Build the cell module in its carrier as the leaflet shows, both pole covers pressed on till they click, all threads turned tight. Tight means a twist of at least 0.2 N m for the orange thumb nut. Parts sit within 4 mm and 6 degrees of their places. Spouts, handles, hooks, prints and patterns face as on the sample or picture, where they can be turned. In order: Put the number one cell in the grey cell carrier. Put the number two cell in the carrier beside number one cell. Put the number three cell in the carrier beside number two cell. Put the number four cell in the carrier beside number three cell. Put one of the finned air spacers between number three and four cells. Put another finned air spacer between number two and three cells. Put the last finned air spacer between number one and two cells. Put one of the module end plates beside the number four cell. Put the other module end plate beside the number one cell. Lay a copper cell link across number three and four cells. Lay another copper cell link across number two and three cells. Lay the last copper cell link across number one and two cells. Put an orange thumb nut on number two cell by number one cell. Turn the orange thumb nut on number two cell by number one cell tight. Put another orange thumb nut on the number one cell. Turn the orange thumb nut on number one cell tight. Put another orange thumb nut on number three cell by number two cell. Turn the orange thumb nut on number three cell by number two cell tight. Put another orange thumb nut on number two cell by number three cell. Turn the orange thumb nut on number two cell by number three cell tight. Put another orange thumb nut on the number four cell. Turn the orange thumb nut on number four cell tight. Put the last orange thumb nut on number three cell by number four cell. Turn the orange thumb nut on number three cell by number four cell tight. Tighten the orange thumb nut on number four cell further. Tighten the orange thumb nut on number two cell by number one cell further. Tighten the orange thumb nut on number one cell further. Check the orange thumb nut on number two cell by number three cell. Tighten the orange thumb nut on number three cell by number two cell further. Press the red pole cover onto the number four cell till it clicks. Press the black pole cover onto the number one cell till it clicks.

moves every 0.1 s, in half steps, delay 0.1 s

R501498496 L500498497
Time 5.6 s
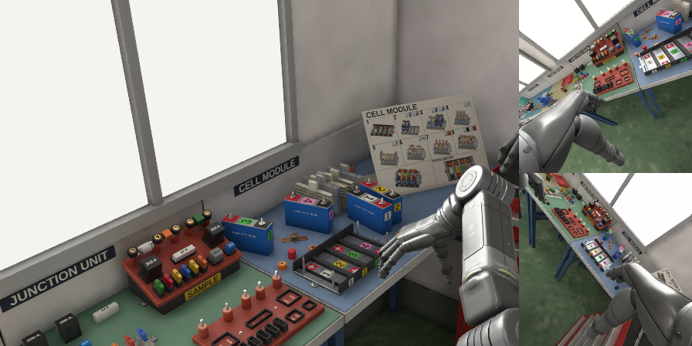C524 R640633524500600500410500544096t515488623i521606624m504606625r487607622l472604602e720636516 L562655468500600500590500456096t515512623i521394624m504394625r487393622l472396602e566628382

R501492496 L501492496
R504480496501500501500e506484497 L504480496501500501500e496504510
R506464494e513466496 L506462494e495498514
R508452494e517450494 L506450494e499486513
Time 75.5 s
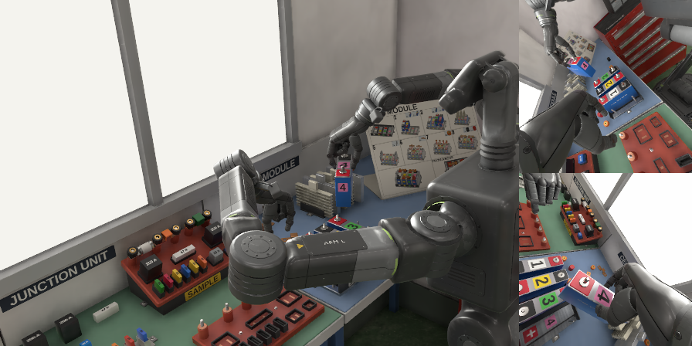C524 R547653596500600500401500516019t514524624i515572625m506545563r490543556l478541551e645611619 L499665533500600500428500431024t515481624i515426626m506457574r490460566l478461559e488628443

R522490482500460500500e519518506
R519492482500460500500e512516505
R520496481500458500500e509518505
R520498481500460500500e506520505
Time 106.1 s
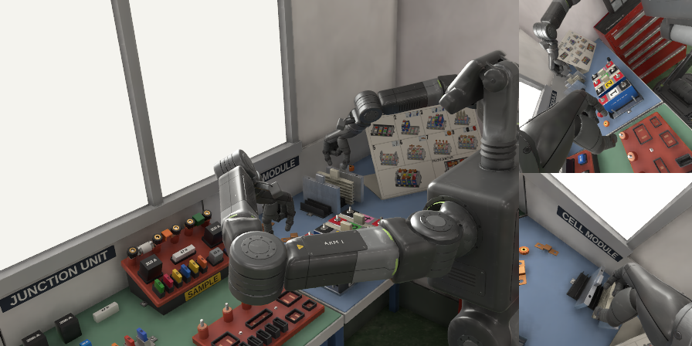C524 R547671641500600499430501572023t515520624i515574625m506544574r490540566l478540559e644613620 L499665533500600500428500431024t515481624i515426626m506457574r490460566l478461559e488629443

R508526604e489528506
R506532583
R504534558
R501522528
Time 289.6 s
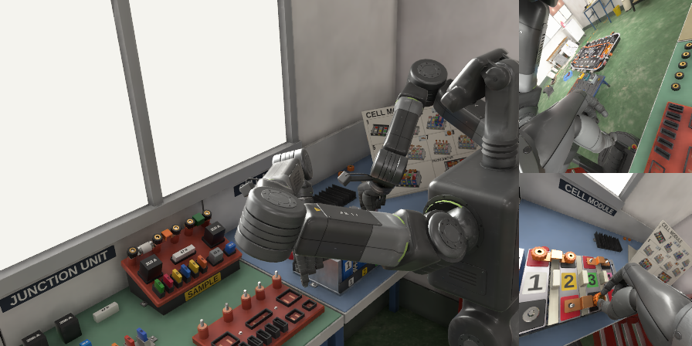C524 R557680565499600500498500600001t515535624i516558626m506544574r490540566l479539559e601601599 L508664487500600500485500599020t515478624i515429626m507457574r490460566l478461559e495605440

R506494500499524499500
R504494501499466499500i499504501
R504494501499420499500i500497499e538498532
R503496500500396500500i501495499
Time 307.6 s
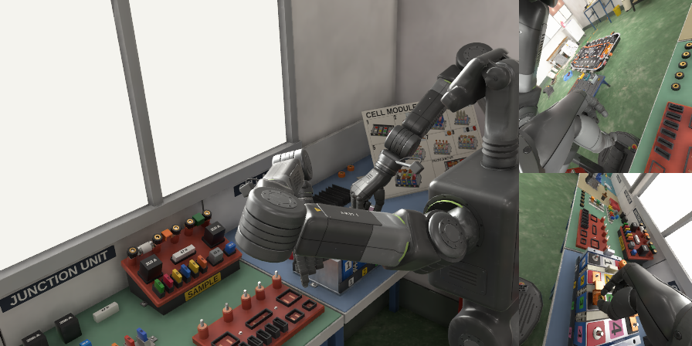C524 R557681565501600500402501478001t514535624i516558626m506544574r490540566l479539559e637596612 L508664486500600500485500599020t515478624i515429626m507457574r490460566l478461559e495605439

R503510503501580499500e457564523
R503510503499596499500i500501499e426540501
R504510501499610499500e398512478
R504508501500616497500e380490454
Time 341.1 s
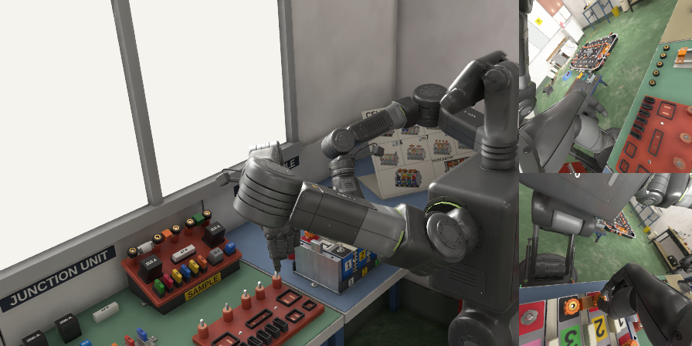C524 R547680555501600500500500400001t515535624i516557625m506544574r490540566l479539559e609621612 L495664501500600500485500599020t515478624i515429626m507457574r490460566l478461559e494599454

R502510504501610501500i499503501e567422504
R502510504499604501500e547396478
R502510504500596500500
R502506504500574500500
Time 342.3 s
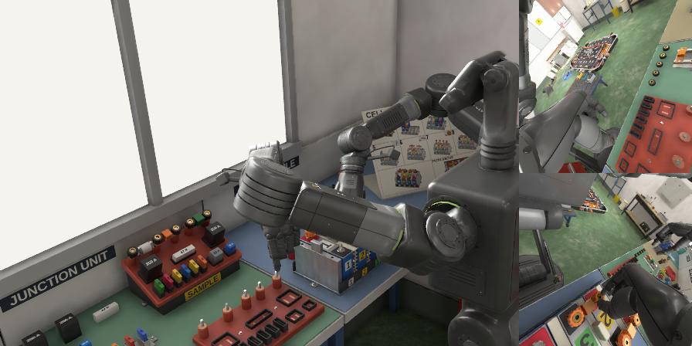C524 R547679555501600500477500403001t515535624i516558626m506544574r490540566l479539559e618615615 L495664502500600500485500599020t515478624i515429626m507457574r490460566l478461559e494599454

R503498500500388500500e413532459
R504500501500388500500
R504498501500388500500e419506443
R504500501501388501500
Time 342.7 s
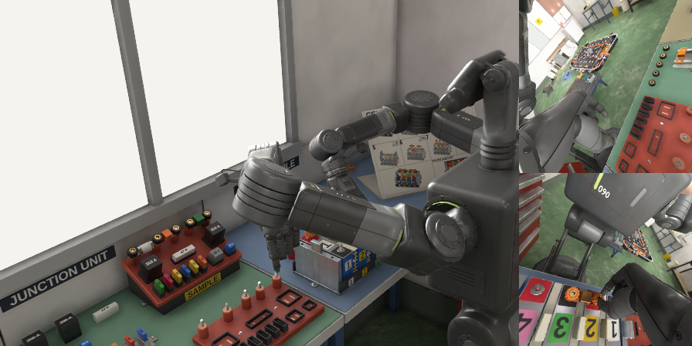C524 R547679555500600499551499414000t515535624i516558625m506544574r490540566l479539559e602624608 L494664501500600500485500599020t515478624i515429626m507457574r490460566l478461559e494599454

R503500500501388501500e433498440
R503500500503396500500
R503498500503430500500
hold
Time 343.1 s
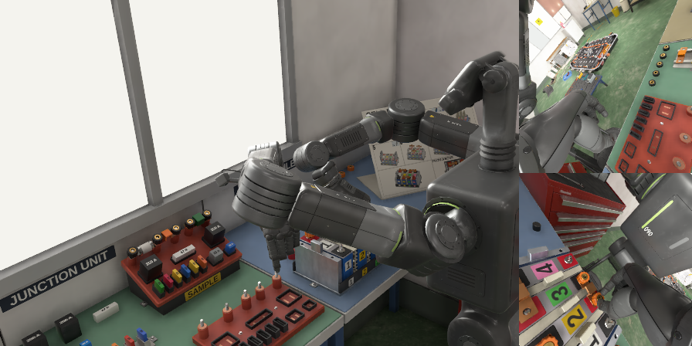C524 R547679555500600499596499470000t515535624i516558625m506544574r490540566l479539559e589625597 L494664501500600500485500599020t515478624i515429626m507457574r490460566l478461559e494599454

hold
hold
hold
R503508500
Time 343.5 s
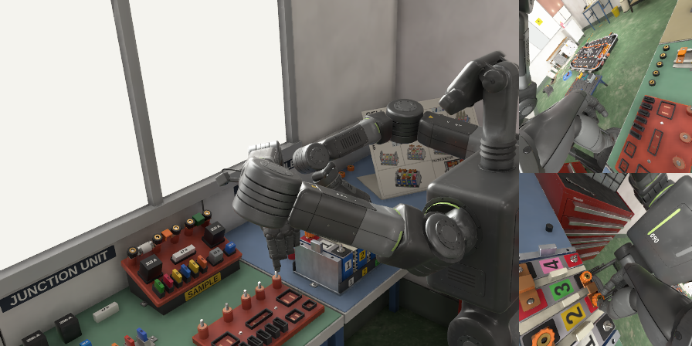C524 R547679555500600500597500476000t515535624i516558625m506544574r490540566l479539559e587625595 L495664502500600500485500599020t515478624i515429626m507457574r490460566l478461559e494599454

R503516500501506501500
R504514501501542501500e518502519
R501510501501582501500e536504538
R500510503500606500500i499502501e557504554
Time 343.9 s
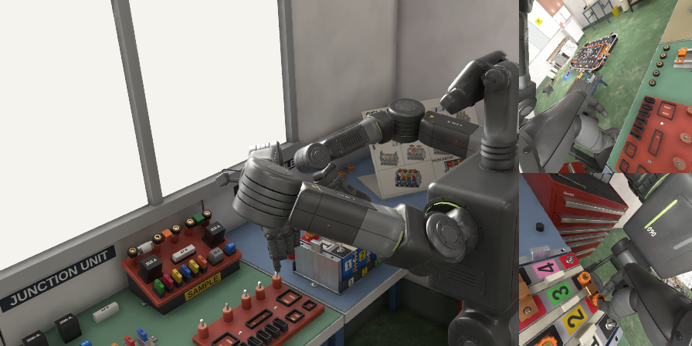C524 R548680555500600501591500459000t515535624i516557625m506544574r490540566l479539559e588625597 L495664501500600500485500599020t515478624i515429626m507457574r490460566l478461559e494599454

R500510503499614501500e565504559
R500510503500614500500i499503501e577494558
R500510503500614500500e581490554
R500512503500614500500e586480548
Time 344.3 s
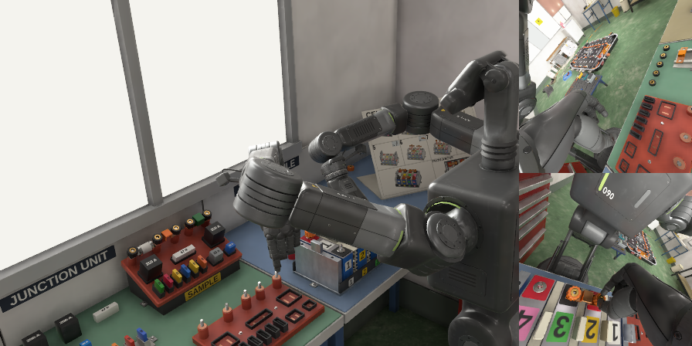C524 R548680555501600501538500408000t515535624i516557625m506544574r490540566l479539559e601624607 L495664501500600500485500599020t515478624i515429626m507457574r490460566l478461559e494599454

R500512503501612501500i499503501e584472538
R502510504501614501500e582450525
R502510504501610501500e567428506
R502510504500600500500i499504501e549402485
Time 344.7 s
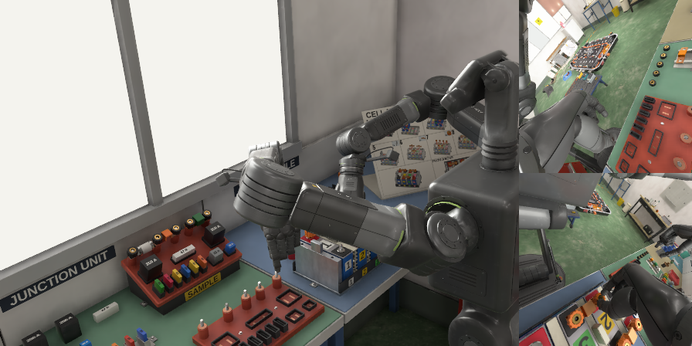C524 R547680555501600500463501407000t515535624i516558625m506544574r490540566l479539559e617617615 L495664501500600500485500599020t515478624i515429626m507457574r490460566l478461559e494599454

R502512504500590500500e520378454
R502508504500574500500
R504498504500542500500
R503492503501504499500
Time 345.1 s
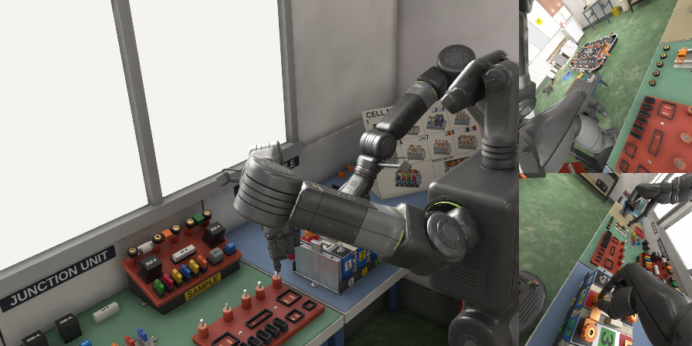C524 R547680555500600500419500441001t515535624i516558625m506544574r490540566l479539559e623595608 L495664501500600500485500599020t515478624i515429626m507457574r490460566l478461559e494599454

R502492504500460500500
R502496504500428500500i500499500e496624564
R504500504500406500500i500498499
R503498500500396500500e447598514
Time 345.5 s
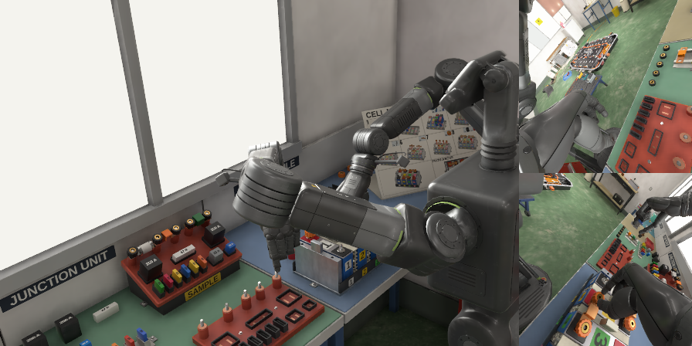C524 R547679555501600500441501420002t515535624i515560626m506544574r490540566l479539559e624605613 L495664502500600500485500599020t515478624i515429626m507457574r490460566l478461559e494599454

R503498497500390500500
R501498496500388500500e418552475
R503500497500388500500e410532459
R503498500500388500500
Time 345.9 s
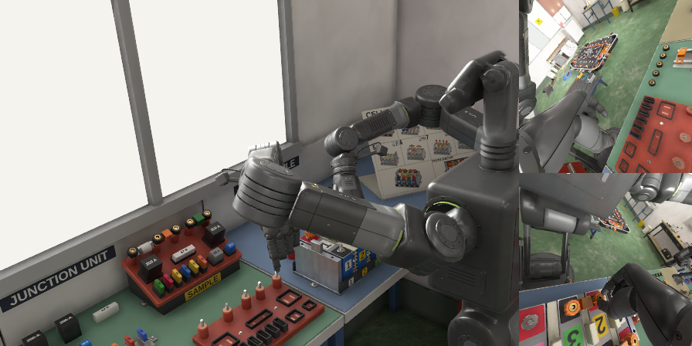C524 R547679555500600500512500401001t515535624i516558625m506544574r490540566l479539559e611622613 L494664502500600500485500599020t515478624i515429626m507457574r490460566l478461559e494599454

R504498501500388500500e419512446
R504500501500388500500
R503500500503388500500e432498438
R503500500503392500500e443484441
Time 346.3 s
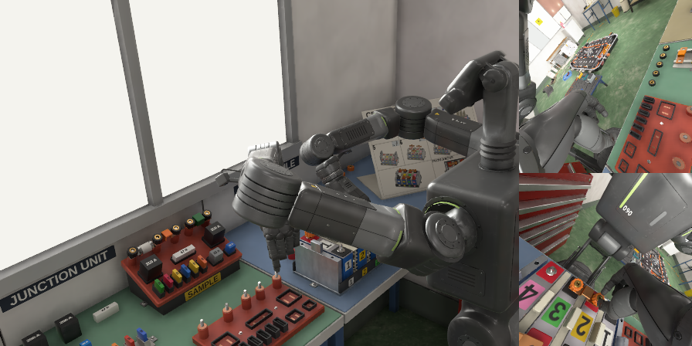C524 R547679555500600499577499437001t515535624i516558625m506544574r490540566l479539559e595626603 L494664502500600500485500599020t515478624i515429626m507457574r490460566l478461559e494599454

R503498500503422500500
R503500503503466500500
hold
hold
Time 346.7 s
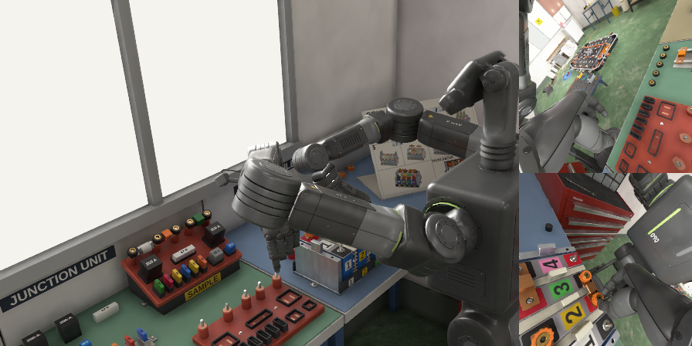C524 R547679555500600500597500476001t515535624i516558625m506544574r490540566l479539559e587624595 L494664501500600500485500599020t515478624i515429626m507457574r490460566l478461559e494599454

hold
hold
hold
R503498497
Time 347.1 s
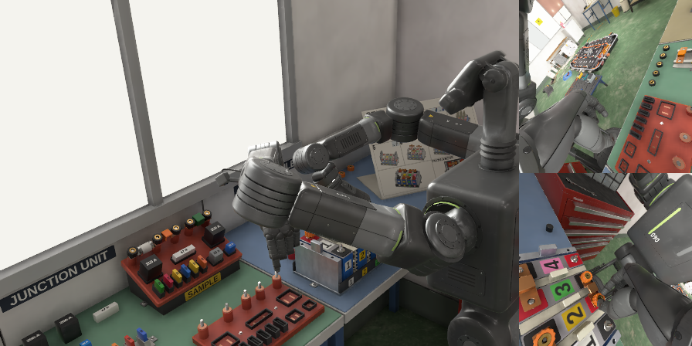C524 R547679555500600500597500476001t515535624i516558625m506544574r490540566l479539559e587624595 L494664502500600500485500599020t515478624i515429626m507457574r490460566l478461559e494599454

hold
hold
hold
R503508500
R503516500499506501500
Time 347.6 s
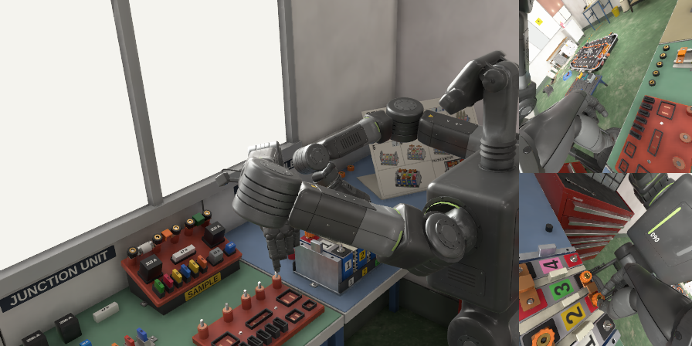C524 R547679555500600501597500475001t515535624i516558625m506544574r490540566l479539559e587624595 L495664502500600500485500599020t515478624i515429626m507457574r490460566l478461559e494599454

R504514501499542501500e515506519
R503510500501582501500e536502538
R501510501500606500500e555500552
R501508501500612500500i500500501e570504560
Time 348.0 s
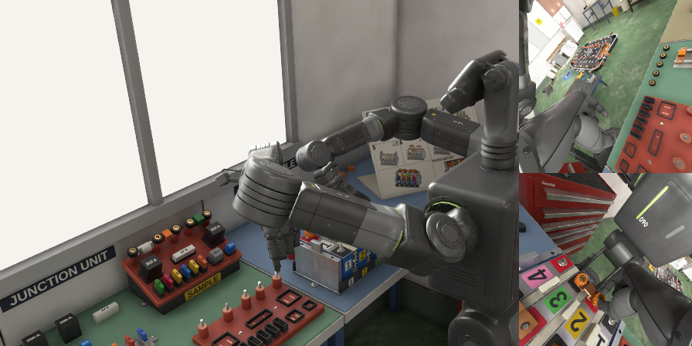C524 R547680555500600501582501443001t514535624i516558625m506544574r490540566l479539559e590624599 L495664501500600500485500599020t515478624i515429626m507457574r490460566l478461559e494599454

R501508501500614500500e577494558
R503510503500612500500e585486555
R502510504500612500500t501501500e586480548
R502510504500612500500i500501500e587466538
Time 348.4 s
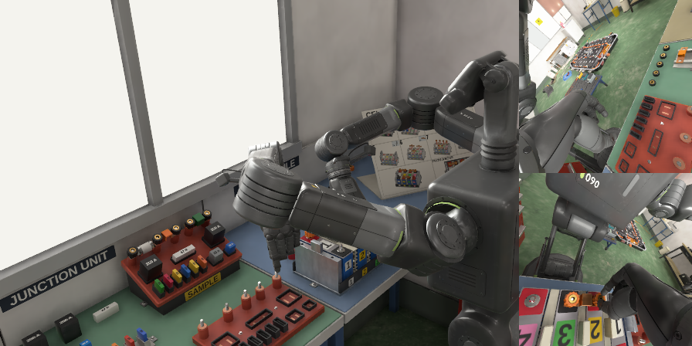C524 R547680554500600501520501402001t514535624i516557626m506544574r490540566l479539559e605622610 L495664501500600500485500599020t515478624i515429626m507457574r490460566l478461559e494599454

R502510504501614501500i500501500e579448523
R503510503501612501500t501501500e567422504
R504510504500604500500t501500500i499501501e544398478
R503510503500596500500e517358437
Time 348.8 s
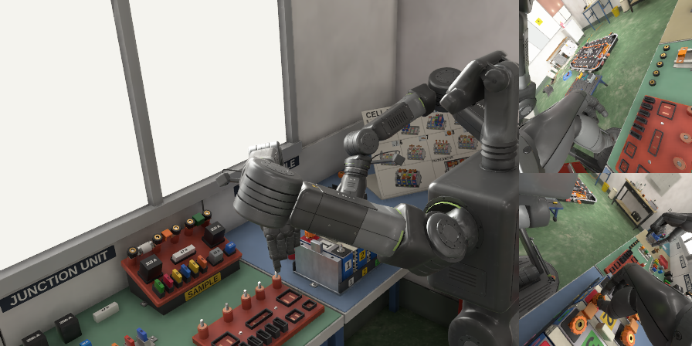C524 R547680554500600501447501415001t515535624i516558625m506544574r490540566l479539559e620612614 L495664501500600500485500599020t515478624i515429626m507457574r490460566l478461559e494599454

R506504503500572500500
R506496503500538500500
R503492503500494500500i500502500
R502492504500452500500e509596565
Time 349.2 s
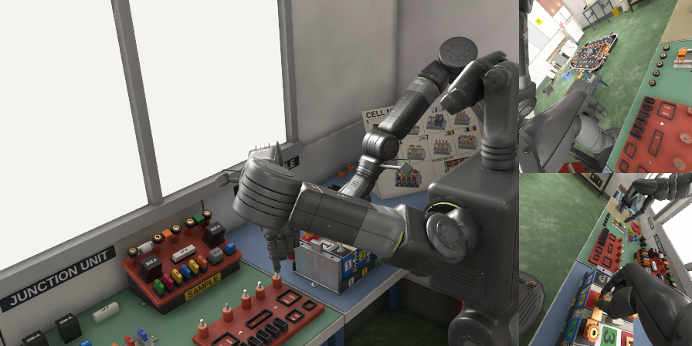C524 R547680554500600501418501443001t516535624i516559626m506544574r490540566l479539559e622589603 L494664501500600500485500599020t515478624i515429626m507457574r490460566l478461559e494599454

R503496506500422500500t499500500i500500499e497632572
R503498506500404500500
R501498499500394500500e446600516
R500498497500390500500
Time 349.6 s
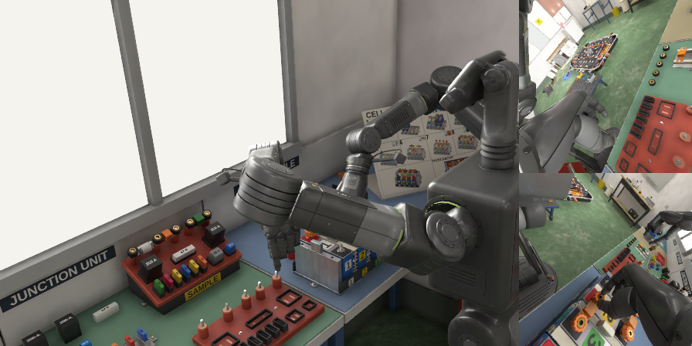C524 R547679556500600501459501409001t515535624i516558625m506544574r490540566l479539559e621611614 L495664502500600500485500599020t515478624i515429626m507457574r490460566l478461559e494599454

R501498496500388500500e416552473
R504500498500388500500e414532461
R504498501500388500500
R504500501501388499500e416514443
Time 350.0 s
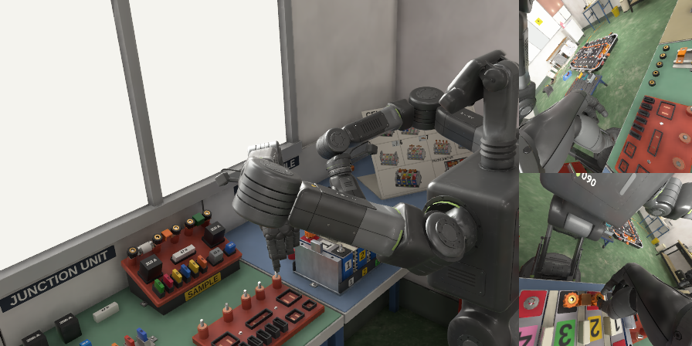C524 R547679555499600500534500406001t515535624i516558625m506544574r490540566l479539559e606622611 L494664501500600500485500599020t515478624i515429626m507457574r490460566l478461559e494599454

R504500501503390500500
R503500500503388500500e432498438
R503498500503396500500
R503498500503432500500
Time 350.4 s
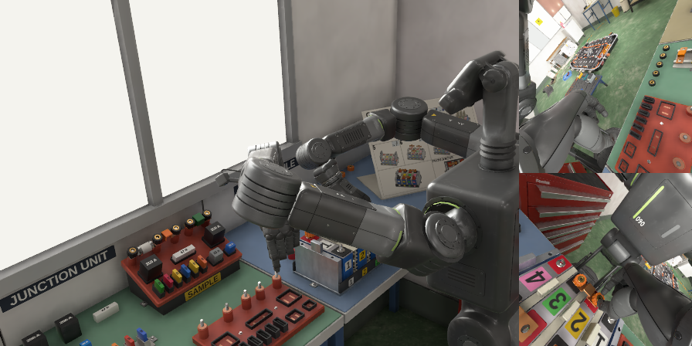C524 R547679555500600499590500456001t515535624i516558625m506544574r490540566l479539559e591625600 L494664502500600500485500599020t515478624i515429626m507457574r490460566l478461559e494599454

R504498501503472500500
hold
hold
hold
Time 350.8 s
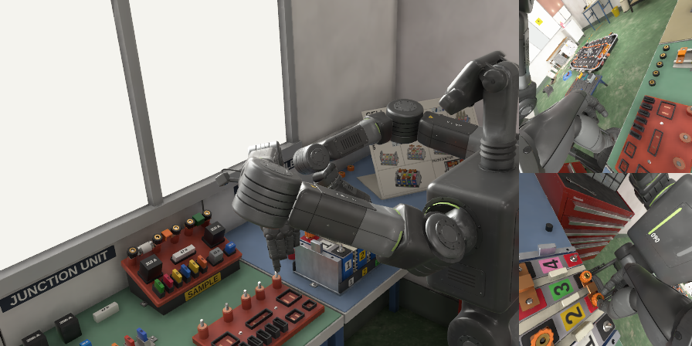C524 R547679555500600500597500476001t515535624i516558625m506544574r490540566l479539559e587625595 L495664502500600500485500599020t515478624i515429626m507457574r490460566l478461559e494599454

hold
R503506500
R501514501499506501500
R501514501499542501500e515508519
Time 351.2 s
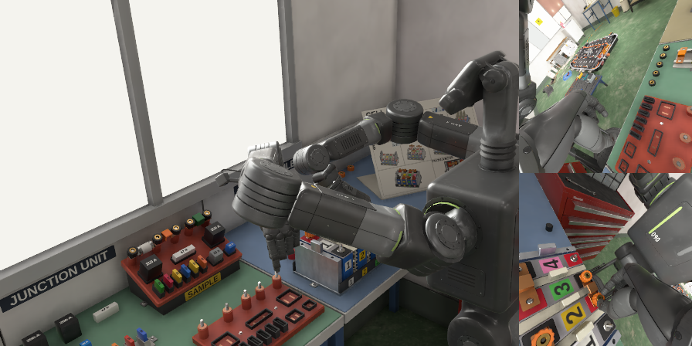C524 R547680555500600501597500475001t515535624i516558625m506544574r490540566l479539559e587625595 L494664501500600500485500599020t515478624i515429626m507457574r490460566l478461559e494599454

R501508501500582500500e536504538
R501508501500608500500t501500500e555500552
R501508501500612500500i500500501e567500557
R501508501500612500500e577498558
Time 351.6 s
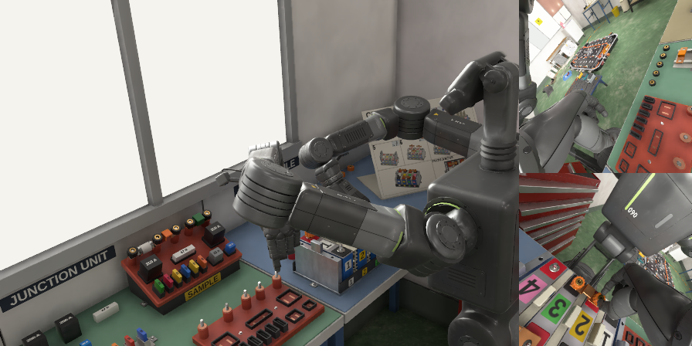C524 R547680555500600500570500429001t514535624i516559625m506544574r490540566l479539559e593625602 L495664502500600500485500599020t515478624i515429626m507457574r490460566l478461559e494599454

R503508503500614500500e582492555
R503510503500614500500e586480548
R503510503500612500500e585466537
R502510504501612501500e581446524
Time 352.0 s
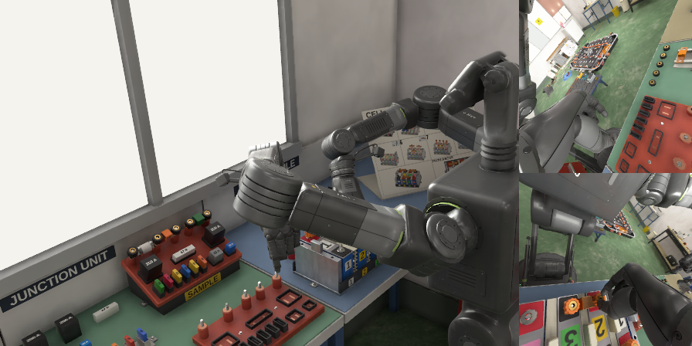C524 R547680554501600500500500400001t515535624i516558626m506544574r490540566l479539559e609622612 L495664501500600500485500599020t515478624i515429626m507457574r490460566l478461559e494599454

R502510504501610501500e565424505
R504510504500602500500e546402482
R503510503500590500500i499501500e519378452
R503506503500572500500e499372429
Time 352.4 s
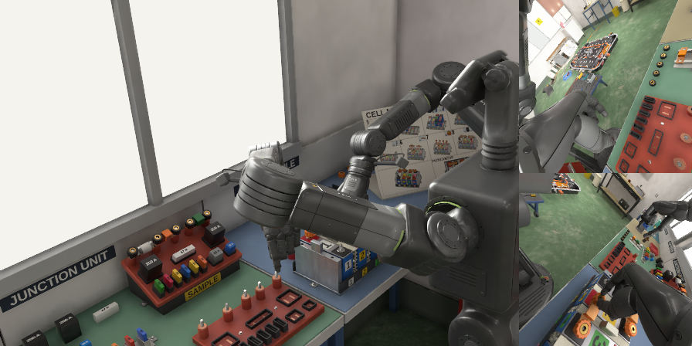C524 R547680555500600500434500425001t515535624i516558626m506544574r490540566l479539559e622608613 L495664501500600500485500599020t515478624i515429626m507457574r490460566l478461559e494599454

R506496503500542500500t500501500i499502500
R506492503500504500500
R503492503500460500500
R503494506500428500500e498628568
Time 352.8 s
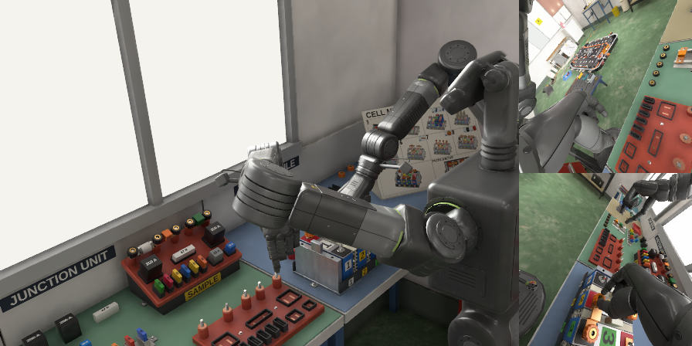C524 R547680554500600501421501439001t515536624i516559626m506544574r490540566l479539559e623592605 L494664501500600500485500599020t515478624i515429626m507457574r490460566l478461559e494599454

R503498506500408500500i500499500
R500498500500398500500e450600517
R501498496500394500500
R503498497500394500500t500499500e425550478
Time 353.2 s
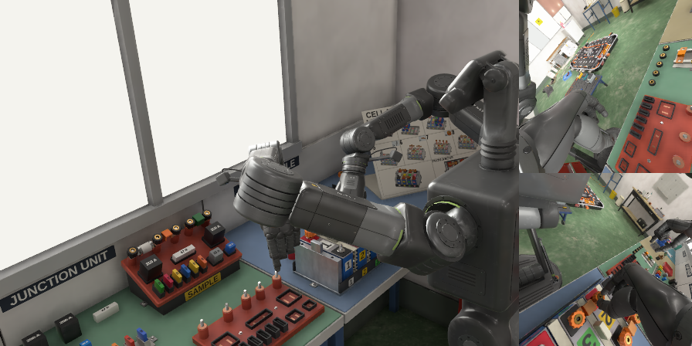C524 R547679555500600501472501404000t515536624i516558626m506544574r490540566l479539559e619616615 L495664502500600500485500599020t515478624i515429626m507457574r490460566l478461559e494599454

R504500498500394500500
R503500500500396500500e418520456
R503500500500396500500
R504498501500396500500e423506445
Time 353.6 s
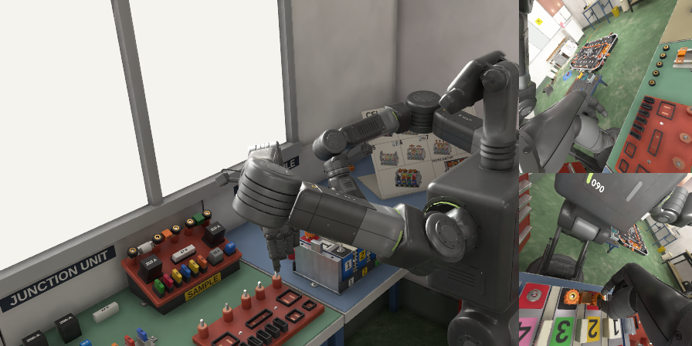C524 R547679555500600500543500410001t515535624i516558626m506544574r490540566l479539559e604624610 L494664502500600500485500599020t515478624i515429626m507457574r490460566l478461559e494599454

R504500501503394500500
R503498500503398500500e440494444
R503498500503430500500
hold
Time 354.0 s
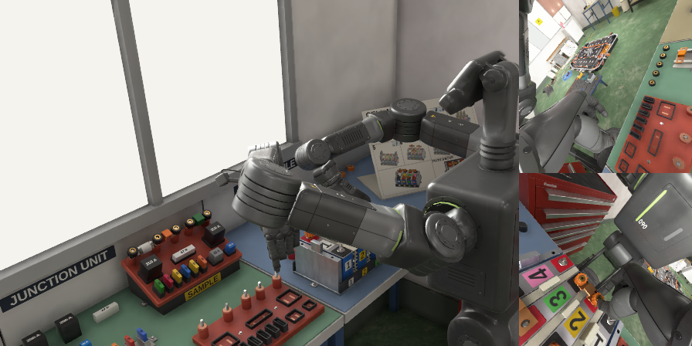C524 R547679555500600500591500459001t515535624i516558626m506544574r490540566l479539559e590626599 L494664501500600500485500599020t515478624i515429626m507457574r490460566l478461559e494599454

R503498503501494501500
hold
R503498500500500500500
R503502500
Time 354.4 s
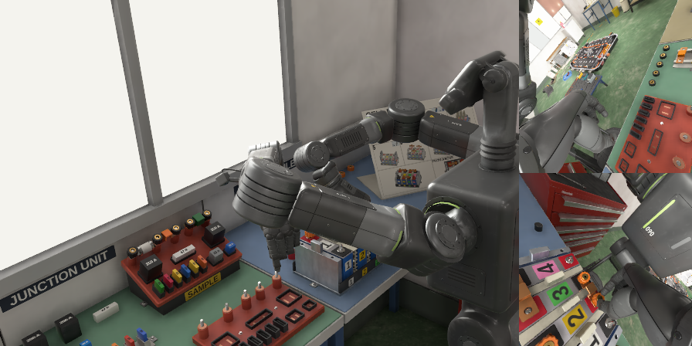C524 R547679555500600500594500465001t515535624i516558626m506544574r490540566l479539559e588625597 L495664502500600500485500599020t515478624i515429626m507457574r490460566l478461559e494599454

R503512500
R503516500500522500500
R503512500500564500500e533508532
R501510501500602500500e555506552
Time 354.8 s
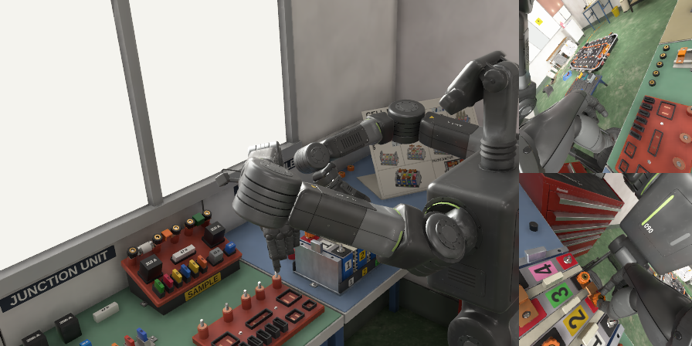C524 R547680555500600500590500456001t516534625i516558625m506544574r490540566l479539559e589626598 L495664501500600500485500599020t515478624i515429626m507457574r490460566l478461559e494599454

R503510503500618500500t499501500i500501500e576498563
R503508503500622500500e585496563
R503508503501622501500e595484559
R503508503500622500500t500501500e592476548
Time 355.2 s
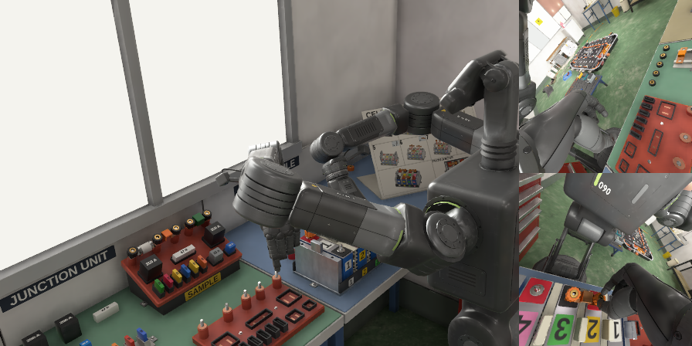C524 R547680555500600500532500405001t515535625i516559625m506544574r490540566l479539559e602625608 L495664502500600500485500599020t515478624i515429626m507457574r490460566l478461559e494599454

R503508503500622500500e590456535 Le500500500
R503508503499616501500e576440517
R503508503499604501500e558420498
R503508503500592500500e533396473
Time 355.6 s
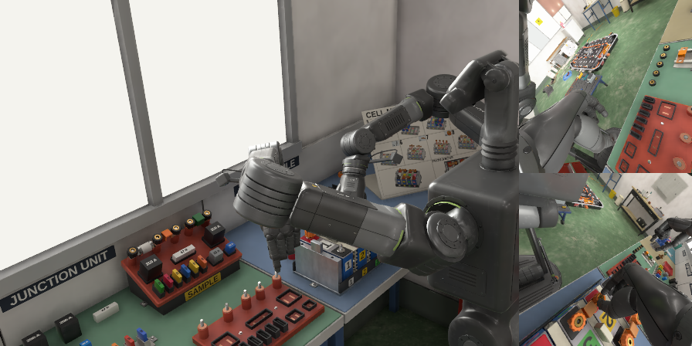C524 R547680555500600500454500411001t515535625i516559625m506544574r490540566l479539559e619616615 L495664501500600500485500599020t515478624i515429626m507457574r490460566l478461559e494599454

R503502503500566500500
R503494503500534500500
R503490503500488500500i499499500
R503492503500446500500
